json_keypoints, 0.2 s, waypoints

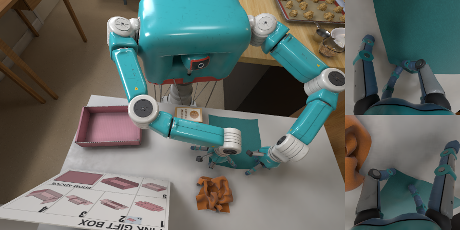R 475 51 776, 0 0 -100, -87 50 0, 42, tips 0 -28 124, 95 0 110, 0 28 123, -95 0 110. L 517 250 770, 0 1 -100, -85 -53 -1, 0, tips 0 7 121, 76 0 122, 0 -7 121, -76 0 122. Base. Camera 619 -178 1488, -46 10 -88, 13 99 5
{"right": {"points": [475.3, 51.1, 896.5, 502.5, 35.2, 776.5, 448.4, 66.5, 776.4], "thumb": [0.0, -28.2, 123.6], "index": [94.5, 0.0, 110.1], "middle": [0.0, 27.7, 123.3], "ring": [-95.1, 0.0, 109.6]}, "left": {"points": [517.0, 249.4, 890.4, 508.8, 245.1, 770.3, 525.8, 255.7, 770.5], "thumb": [0.0, 6.7, 120.8], "index": [75.9, 0.0, 121.8], "middle": [0.0, -6.6, 120.7], "ring": [-75.7, 0.0, 121.6]}, "base": [0.0, 0.0, 0.000]}

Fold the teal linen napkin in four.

{"right": {"points": [476.2, 51.1, 893.5, 503.2, 35.2, 773.6, 449.2, 66.6, 773.5], "thumb": [0.0, -28.9, 123.8], "index": [97.2, 0.0, 107.3], "middle": [0.0, 27.6, 123.4], "ring": [-96.6, 0.0, 108.6]}, "left": {"points": [517.1, 249.9, 887.3, 508.8, 245.8, 767.3, 525.8, 256.4, 767.4], "thumb": [0.0, 2.3, 118.5], "index": [75.5, 0.0, 122.0], "middle": [0.0, 0.9, 116.4], "ring": [-75.4, 0.0, 121.4]}}
